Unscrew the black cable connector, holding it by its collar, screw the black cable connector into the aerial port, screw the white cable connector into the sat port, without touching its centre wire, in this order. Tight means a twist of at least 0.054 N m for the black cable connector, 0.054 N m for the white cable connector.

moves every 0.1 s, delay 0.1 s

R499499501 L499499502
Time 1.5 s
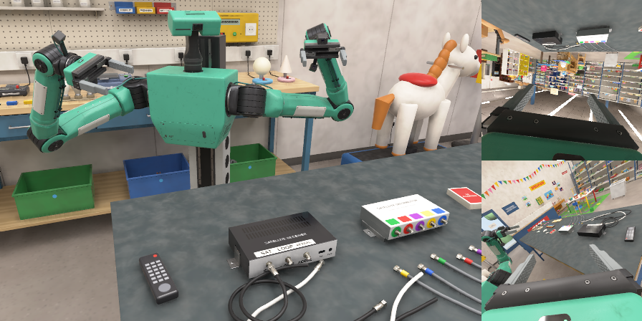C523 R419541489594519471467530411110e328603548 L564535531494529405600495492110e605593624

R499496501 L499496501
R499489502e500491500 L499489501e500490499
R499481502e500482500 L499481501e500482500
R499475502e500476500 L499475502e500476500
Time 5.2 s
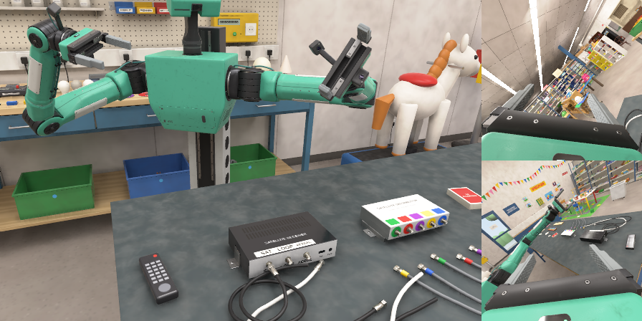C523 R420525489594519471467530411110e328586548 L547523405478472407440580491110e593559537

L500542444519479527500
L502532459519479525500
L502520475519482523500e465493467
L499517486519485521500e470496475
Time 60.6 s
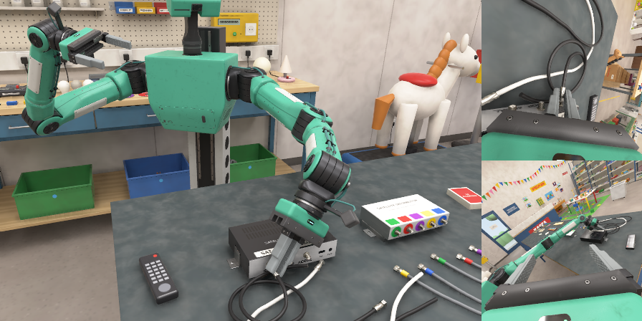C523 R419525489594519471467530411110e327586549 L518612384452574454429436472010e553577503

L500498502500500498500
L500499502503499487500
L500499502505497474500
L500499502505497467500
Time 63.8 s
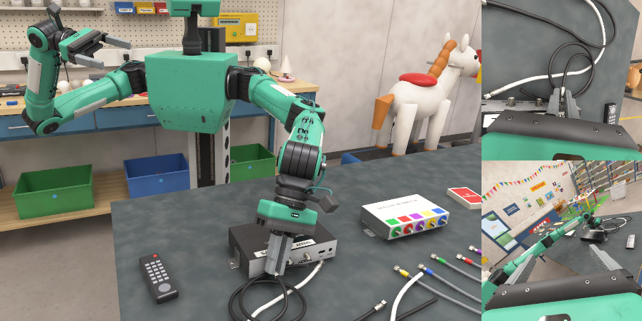C523 R419525489594519471467530411110e327586549 L518612384484590459412468465010e546570500

L501498502505499467500
L501498502505500466500
L500497502505501468510
L500497502503500480506
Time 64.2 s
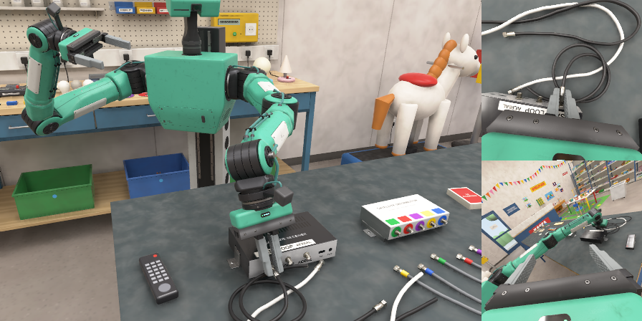C523 R419525489594519471467530411110e327586549 L518612384534589468409521464021e521564493

L499498502501500495500
L502500503498500513500
Re501502500 L501501503495500526500e547501504
R502499501 L502500503494499533500
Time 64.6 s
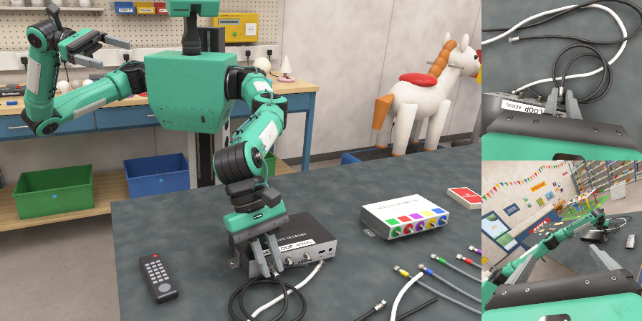C523 R419525489594519471467530411110e327586549 L518612384523591466407510463016e527564494

L499499503495500535500
L498499502495502535500
R499499501 L498499501494502535500
L498499501493503535500
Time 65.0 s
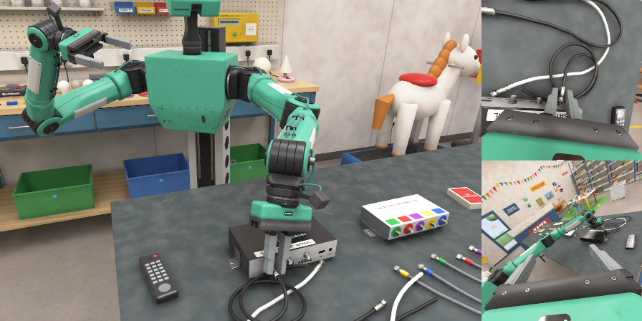C523 R419525489594519471467530411110e328586549 L518612384478588458414462466016e546570499

L499499502494503532491
L499499502496502521500
hold
hold
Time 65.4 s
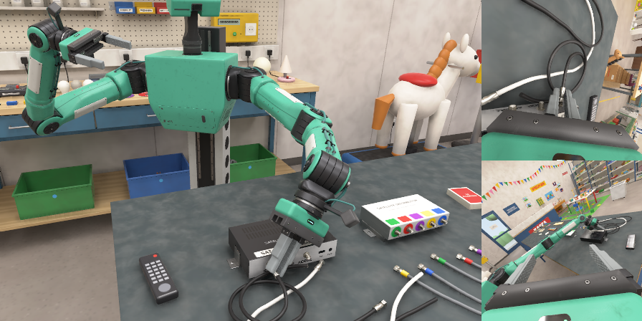C523 R420525489594519471467530411110e328586548 L518612384452574453429436471011e553578503

L499499502500500498500
L500499502502499486500
L500499502505498474500
L500498502506497467500e467471484
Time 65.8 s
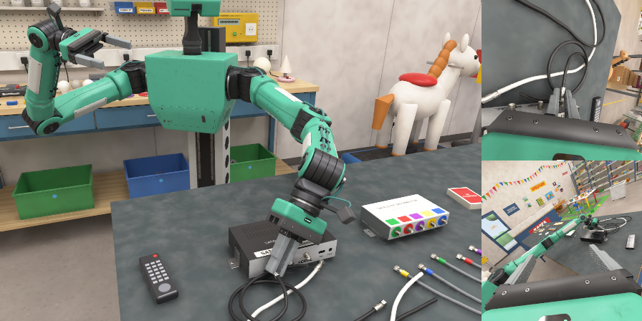C523 R420525489594519471467530411110e328586549 L518612384467584456419451468011e549573501

L500498502506497467500
L500498502505498467500
L500498502505499467500
L500498502505500466500
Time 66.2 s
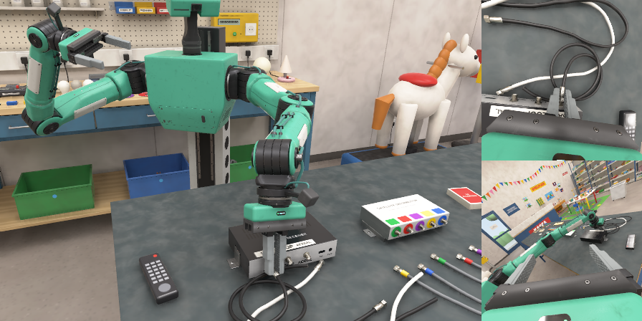C523 R419525489594519471467530411110e328586548 L518612384506593463407492463010e538566497

L500498502505501468506
L500497502503501480500
hold
hold
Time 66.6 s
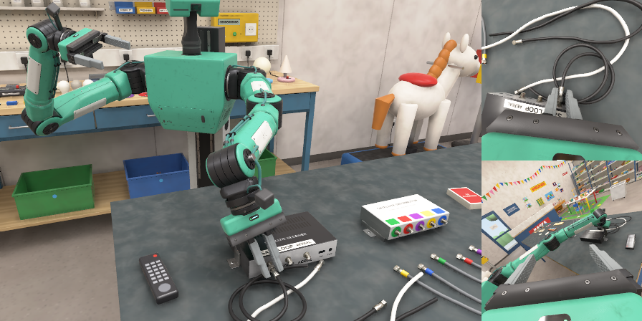C523 R419525489594519472467530411110e328586548 L518612384539587469411528465016e517563493

L501499503499500502500
L500500503498499513500
L500501503496499526500
L501500503495500533500
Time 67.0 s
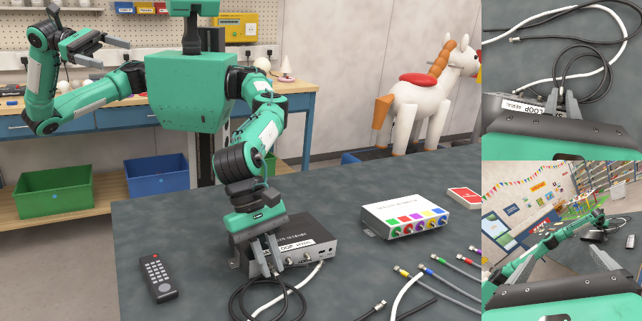C523 R419525489594519471467530411110e327586549 L518612384524591466408510463016e527564494

L501499502494501535500e549511510
L499498501494501535500
L498499502494502535500
L498499502494503535500
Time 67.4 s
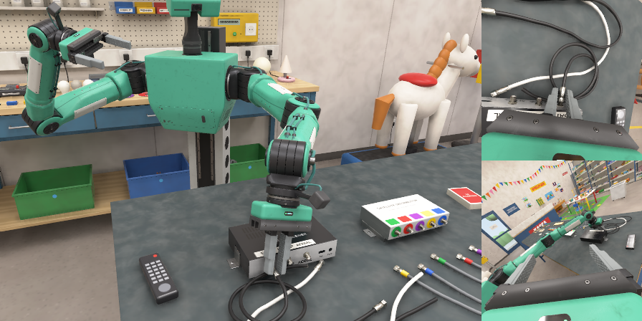C523 R419525489594519471467530411110e328586548 L518612384478588458414462466016e546570500

L499499501494503532491
L500498501496502521500
hold
hold
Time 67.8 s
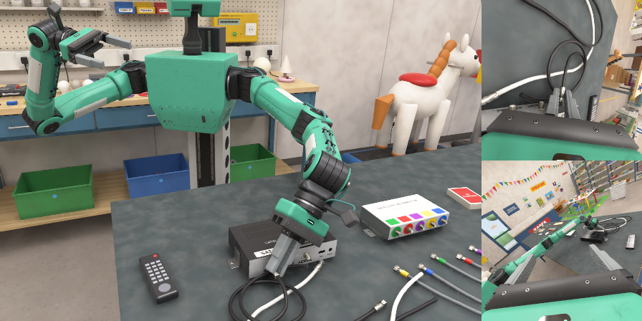C523 R420525489594519471467530411110e328586548 L518612384451574454429436472011e553577503

L499499501500500498500
L500499501502499486500
L500499502505497474500
L500499502506497467500
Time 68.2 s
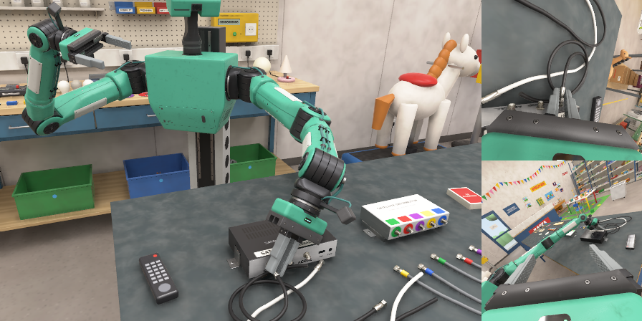C523 R420525489594519471467530411110e328586548 L518612384467584456419452468011e549573501

L500498502505498467500
L500498501505499467500e454478487
L501498501505499467500
L501498501505500466500
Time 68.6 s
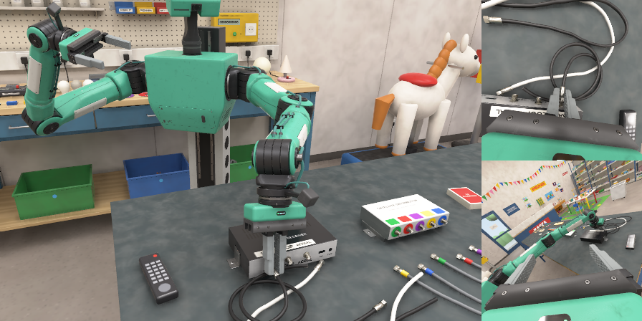C523 R419525489594519471467530411110e328586548 L518612384512593465407498463010e532564495

L500498501504500468500
L500497501502500480500
hold
L501498502
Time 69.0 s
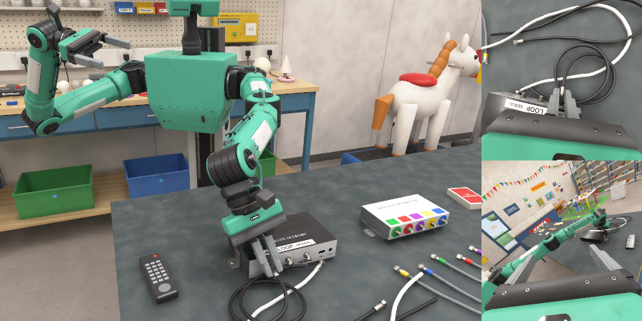C523 R419525489594519472467530411110e328586548 L518612384539587470411528464010e515563493

hold
R500499501
L500498502499500499506
hold
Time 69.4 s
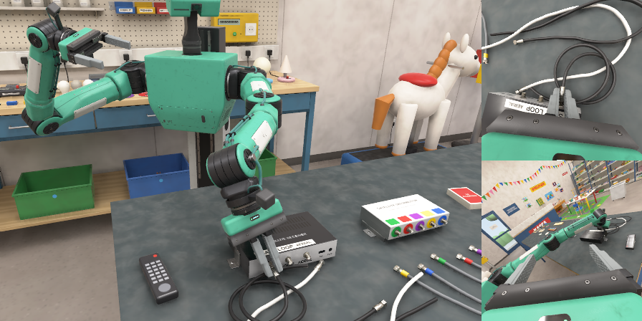C523 R419525489594519471467530411110e327586548 L518612384539587469411528464016e516563493

L500499502499500502500
R500499502 L500500503498500514500
L500500504496500526500
L501500504494500533500
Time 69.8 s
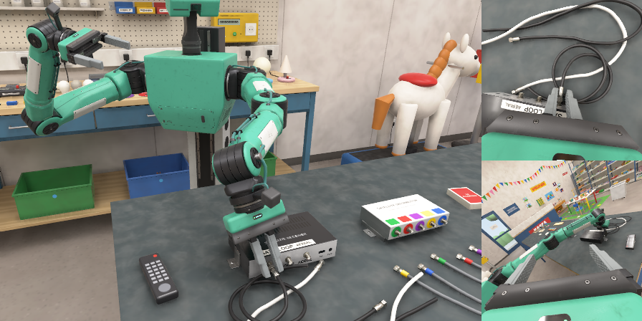C523 R419525489594519471467530411110e327586548 L518612384523591466408510463016e527563494

L500500503494500535500
L499499502494501535500e542516511
L498499501494502535500
L499498501494503535500
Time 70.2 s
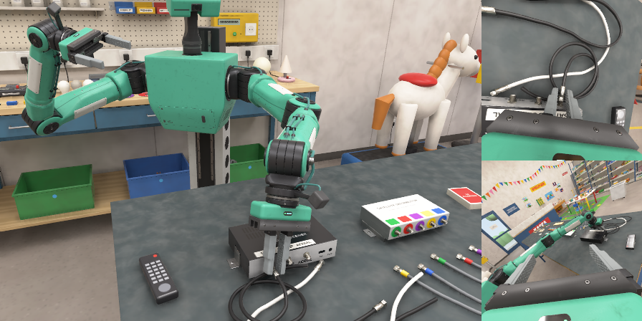C523 R419525489594519471467530411110e327586548 L518612385479588457414462466016e547570500

L499498501494504533491
L500498501496502521500
L499498502498501508500
L499498502499500501500
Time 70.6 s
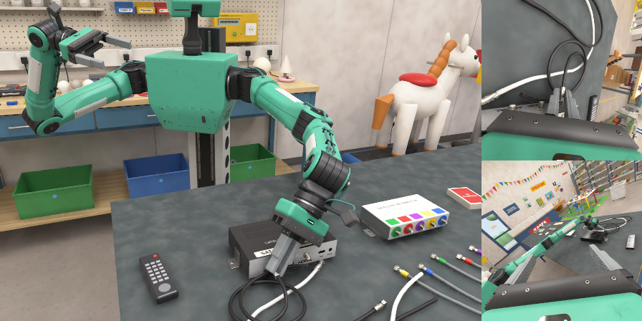C523 R419525489594519471467530411110e328586548 L518612384452574453429436472010e553577503

L499498502500500498500
L500499502503499487500
L500499502505497474500
L500499502505497467500
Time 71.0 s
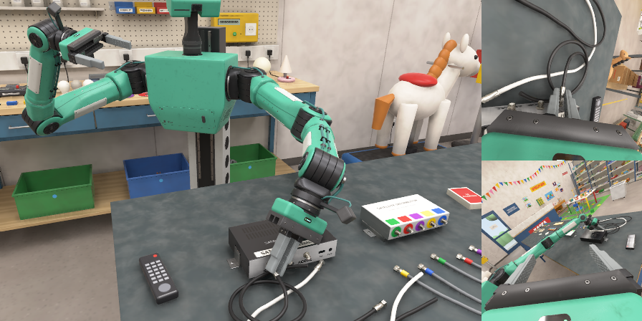C523 R419525489594519471467530411110e328586548 L518612385467584456419451468010e549573501

L500499502505498466500
L500499502506499467500
L500499502506499467500
L500499502505500467500
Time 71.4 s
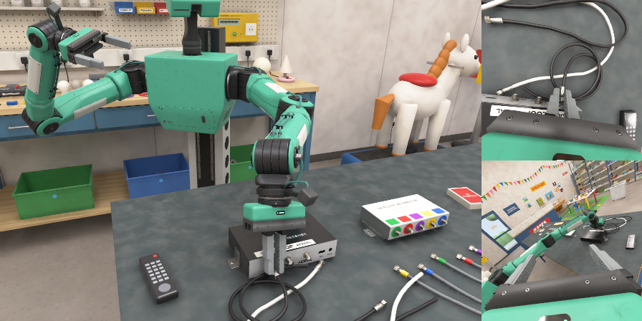C523 R419525489594519471467530411110e328586548 L518612385512593464407498463010e533565495

L500498502504501469510
L500498502503501480506
hold
hold
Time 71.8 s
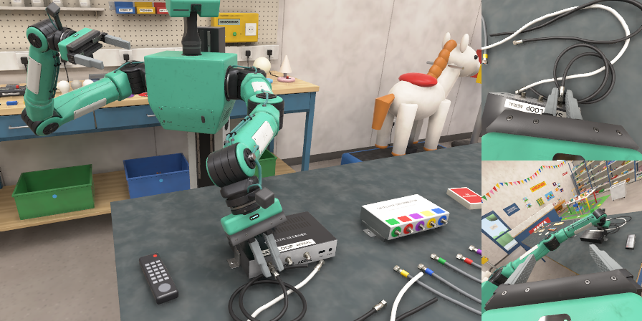C523 R419525489594519472467530411110e328586548 L518612384539587469411528465016e517564493

L501499503499500502500
Re501502500 L500500503497499514500e522498501
L500501503496499526500
L502500503495500533500
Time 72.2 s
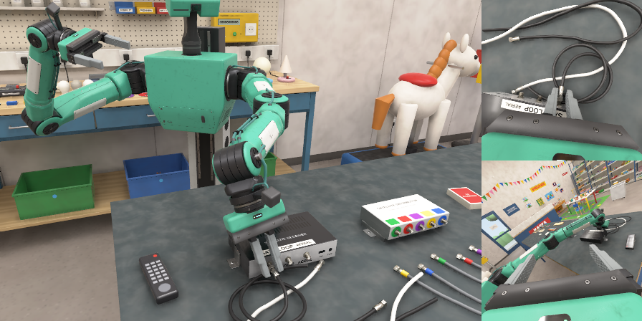C523 R419525489594519471467530411110e328586548 L518612384524591466408510463016e528563494

L500500502494501535500
L499499502494501535500
L498499502494502535500
L498498501494503535500
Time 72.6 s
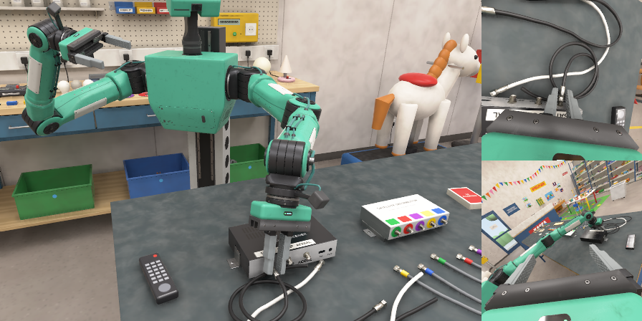C523 R419525489594519471467530411110e328586548 L518612385478588457414462466016e547570500

L499498501494503532491
L500498501496502521500
hold
hold
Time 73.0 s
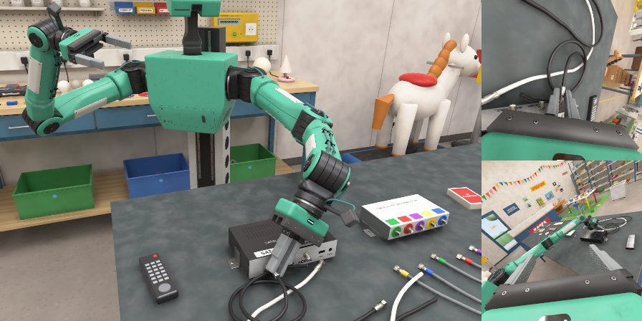C523 R419525489594519471467530411110e328586548 L518612384452574453429436471010e553578503

L499498501500500498500
L500499501502499489500e489487494
L500499501503498479500
L501499501504497474500
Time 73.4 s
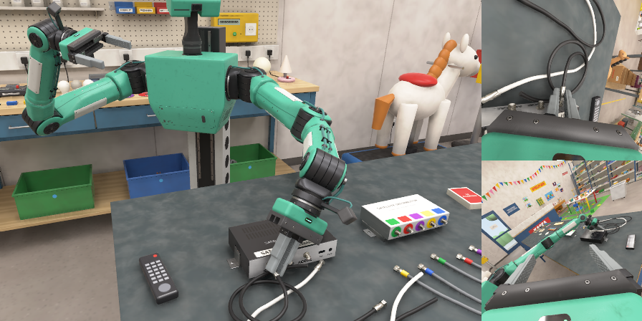C523 R420525489594519471467530411110e328586548 L518612385464582455420448469010e550573501

L501499501504498473500
L501499500504498473500
L501499500504499474500
L501499500504499474500
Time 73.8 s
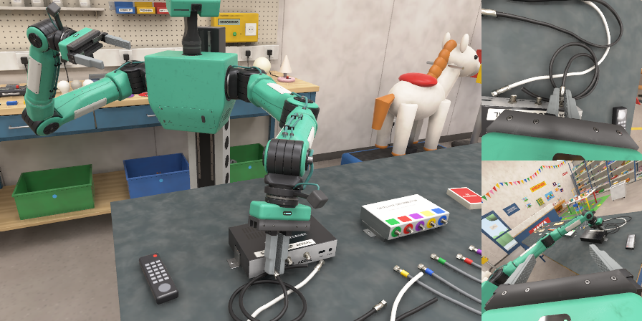C523 R419525489594519471467530411110e328586548 L518612385500592462408485464010e538566497

L501499500504500473500
L501499500503500473500
L501498500503501475500
L500498501501501484500
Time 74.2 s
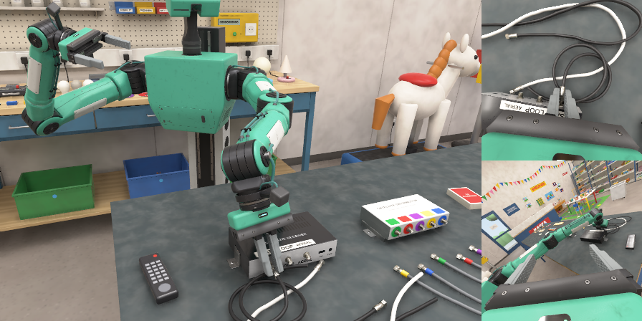C523 R419525489594519471467530411110e328586548 L518612384531590468409519464010e524563494

hold
L501498501499500500500
R501499502
hold
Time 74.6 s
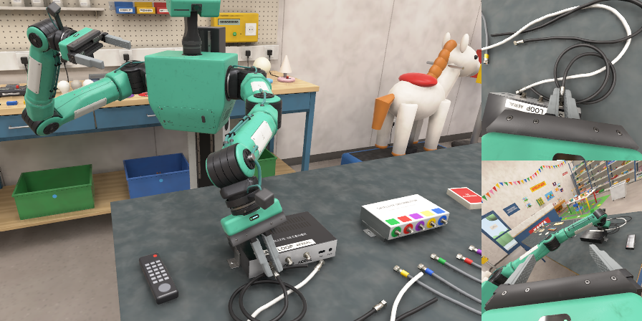C523 R419525489594519471467530411110e328586548 L518612384539587470411528464010e516563493

hold
L500499502
L500499502499500500506
hold
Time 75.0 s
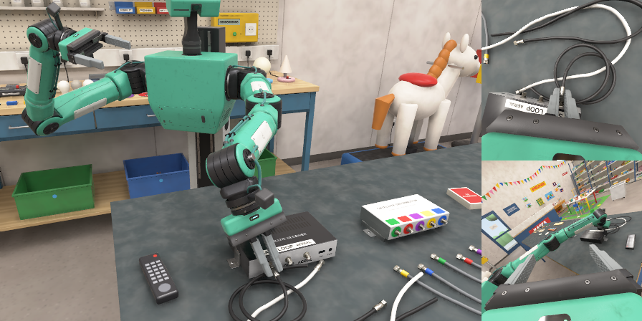C523 R419525489594519471467530411110e328586548 L518612384539587469411528464010e516563493

hold
hold
L500500504499500502500
L500500504498500514500
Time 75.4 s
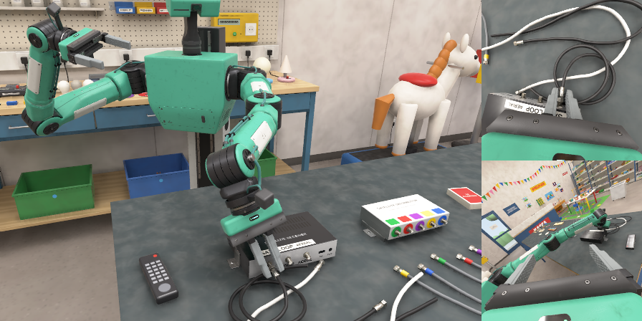C523 R419525489594519471467530411110e328586548 L518612384539587469411527464016e518563493

R500499501 L501500503496500526500e545501504
L501499502494500533500
L500499502494500535500
L499499502494501535500
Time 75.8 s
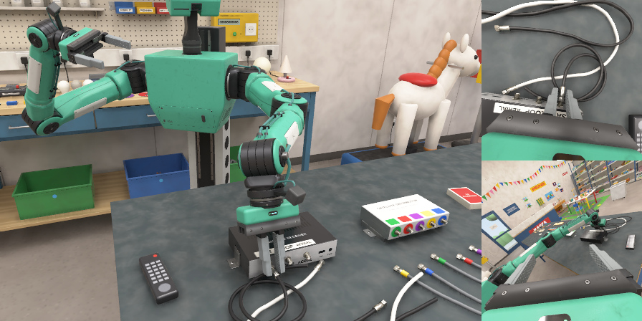C523 R419525489594519471467530411110e328586549 L518612385501592461408486463016e539566497

L498499502494502535500
L498499502494503535500
L499498501494503532491
L499498501496502521500
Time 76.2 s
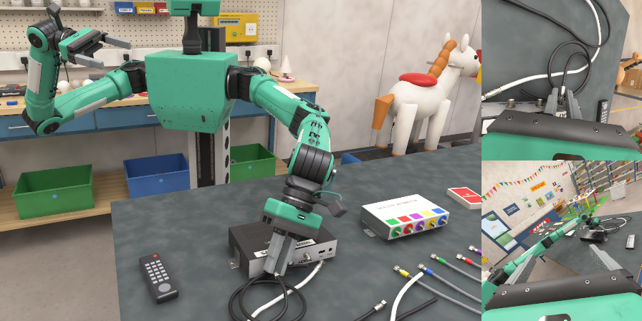C523 R419525489594519471467530411110e328586549 L518612385458578454424442470011e552576503

R499499502 L500498501498501509500
hold
L500498501499499498500e498497498
L500498501499497488500e499488498
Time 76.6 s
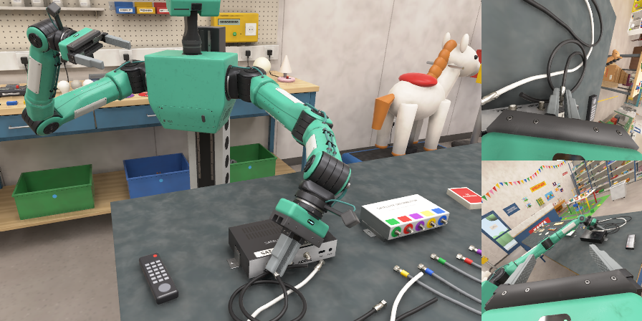C523 R419525489594519471467530411110e328586548 L518612385453574453429436471010e554577503

L501498501499494477500
L501498501500495473500
L501499501502497473500
L501499500504498474500
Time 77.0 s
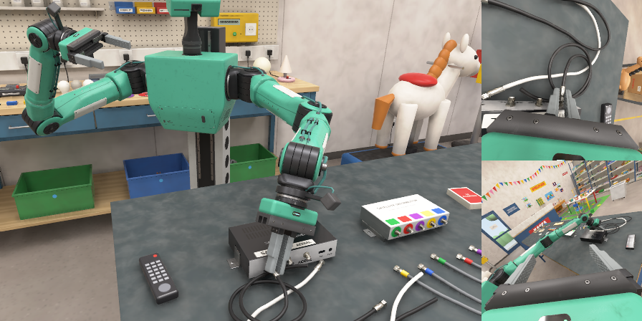C523 R419525489594519471467530411110e328586548 L518612385485586452413466466011e550570501

L501499500507499475500
L501499499508500477500
L501499499508500478500
L501499499506500480500
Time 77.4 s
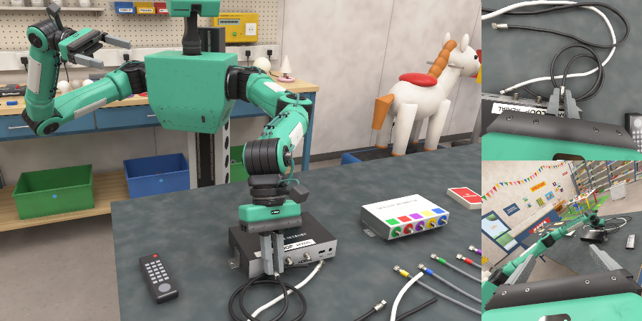C523 R419525489594519471467530411110e328586548 L518612385516592463407501463010e532564495

L501499499505500482500
L500498502504500489500
hold
L500498505500500499500
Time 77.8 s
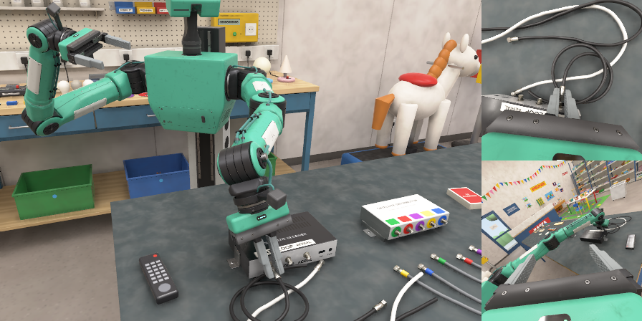C523 R419525489594519471467530411110e328586548 L519612383531590469409519464010e518563493

hold
hold
hold
L500499501499500502500
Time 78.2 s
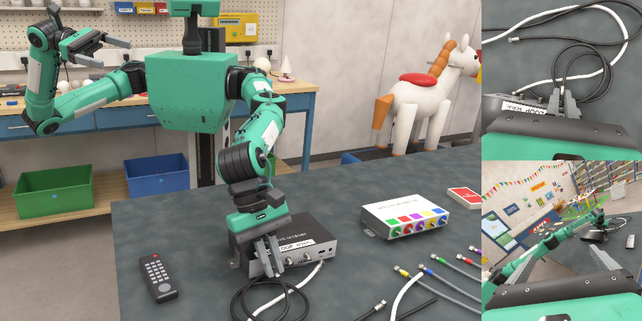C523 R419525489594519471467530411110e328586548 L518612384531590469409519464010e519563493

L503499500498500504500
L509499500498500506500
L515499502498500507500
L524499506500500501500
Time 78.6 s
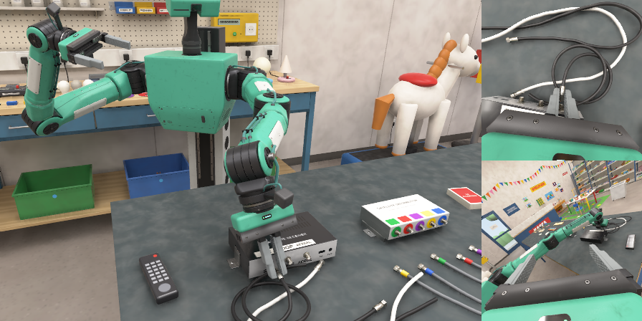C523 R419525489594519471467530411110e328586548 L521612383525591466408511463010e525563494

L531499510502500493500
L532498512505500486500
L531498512506500484500
L524498510506500484500
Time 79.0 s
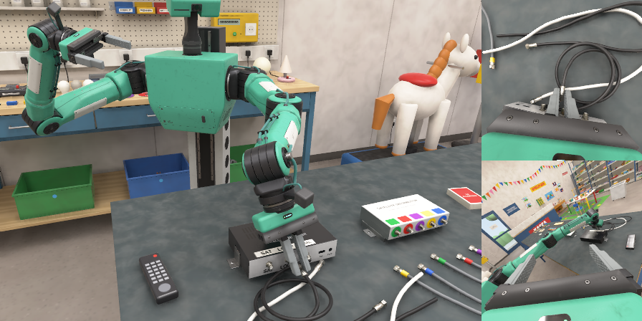C523 R419525489594519471467530411110e328586548 L534612387538588472411528465010e530564495

L518498509505499486500
L508498507503500491500
L502498504
hold
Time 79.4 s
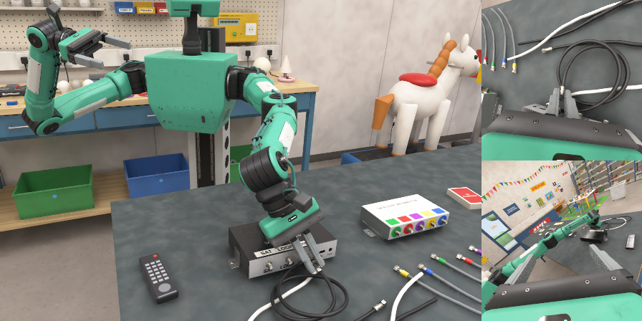C523 R419525489594519471467530411110e328586548 L539612388550583476415541467010e527564494

hold
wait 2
L500499503
L499499504
hold
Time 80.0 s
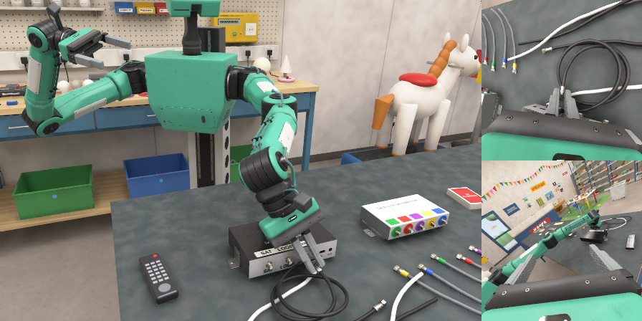C523 R419525489594519471467530411110e328586548 L539612389549584476415541467010e528564494

L500499503
hold
hold
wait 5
L499498505499500502500
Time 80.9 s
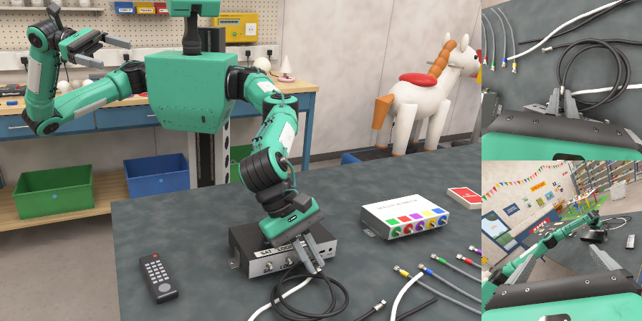C523 R419525489594519471467530411110e328586548 L539612389549584476415541467010e528564494

Re502501499 L498498509498500503500e515496503
L498498510498500503500
L498498508499500503500
hold
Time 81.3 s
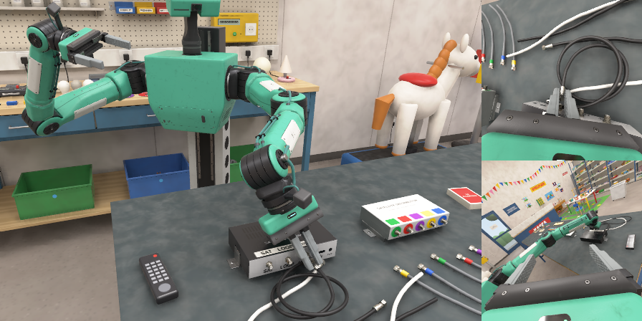C523 R419525489594519471467530411110e328586548 L538612391547585474414537466010e536562496

hold
hold
hold
hold
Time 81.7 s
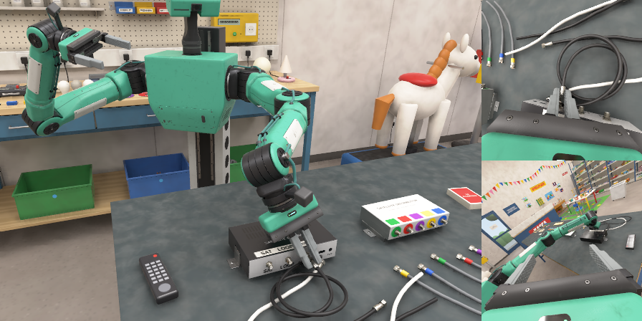C523 R419525489594519471467530411110e328586548 L538612391546585474413536466010e537562496

hold
hold
L501498501
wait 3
L500498502
hold
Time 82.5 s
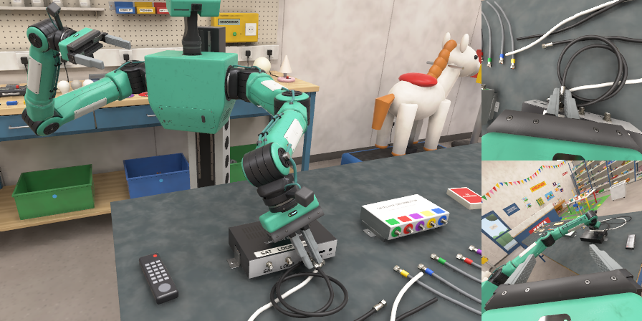C523 R419525489594519471467530411110e328586548 L538612391546585474413536466010e536562496

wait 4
L499499502
hold
hold
L499498503
hold
L499498503
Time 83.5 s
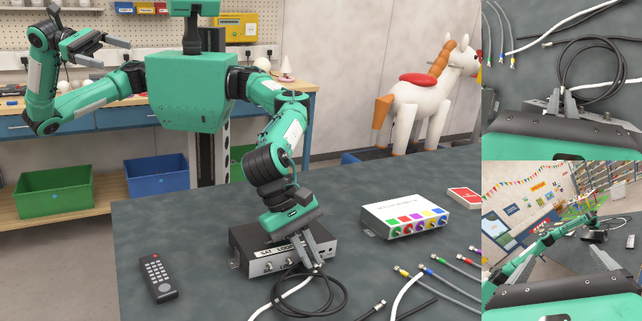C523 R419525489594519471467530411110e328586548 L538612391546585474413536466010e537562496

L499499503
hold
L500498503
hold
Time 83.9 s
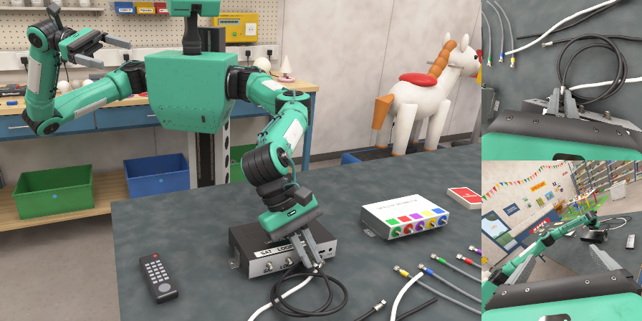C523 R419525489594519471467530411110e328586548 L538612392546585474413536466010e537562496

hold
hold
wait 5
L499499502
L499499503
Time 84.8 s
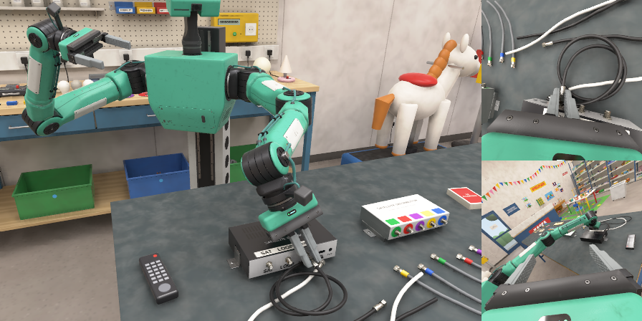C523 R419525489594519471467530411110e328586548 L538612392546585474413536466010e537562496

hold
L499499504
hold
L499499503499500502500
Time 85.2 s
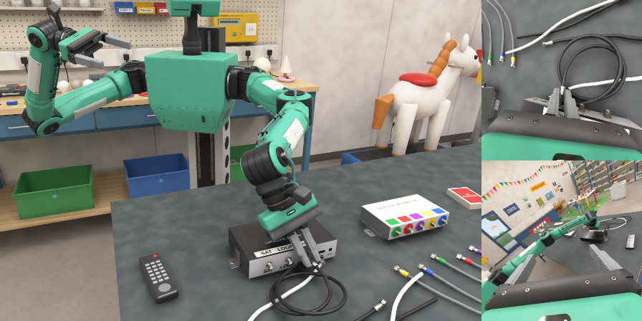C523 R419525489594519471467530411110e328586548 L538612392546585474413536465010e538562497

L499500503496500511500
L499500503493500521500
L499500503491500526500
L499499503491500527500
